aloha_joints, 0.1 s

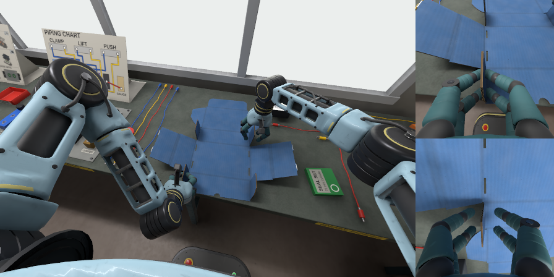R joints 81 12 -92 54 87 -80 -51, 584 -78 58, 0 4 -100, -5 100 4, 32, tips 19 -24 131, 19 24 131, -19 24 131, -19 -24 131. L joints 98 20 -147 141 -164 90 55, 354 139 34, 72 4 -69, 5 -100 -1, 0, tips 19 5 130, 19 -7 130, -19 -5 130, -19 8 130. Torso joints 665. Base. Head 11 52. Camera 128 15 579, 61 12 -79, 20 -98 0
[1.708, 0.354, -2.559, 2.469, -2.855, 1.566, 0.965, 0.00, 0.019, 0.005, 0.130, 0.019, -0.007, 0.130, -0.019, -0.005, 0.130, -0.019, 0.008, 0.130, 1.411, 0.215, -1.612, 0.939, 1.518, -1.388, -0.889, 0.28, 0.019, -0.024, 0.131, 0.019, 0.024, 0.131, -0.019, 0.024, 0.131, -0.019, -0.024, 0.131, 0.665, 0.000, 0.000, 0.000, 0.196, 0.900]

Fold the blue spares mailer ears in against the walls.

[1.838, 0.455, -2.504, 2.480, -2.659, 1.339, 0.829, 0.00, 0.019, -0.016, 0.118, 0.019, 0.024, 0.109, -0.019, 0.024, 0.110, -0.019, -0.021, 0.111, 1.411, 0.214, -1.612, 0.938, 1.518, -1.388, -0.889, 0.28, 0.019, -0.024, 0.131, 0.019, 0.024, 0.131, -0.019, 0.024, 0.131, -0.019, -0.024, 0.131, 0.665, 0.000, 0.000, 0.000, 0.196, 0.900]
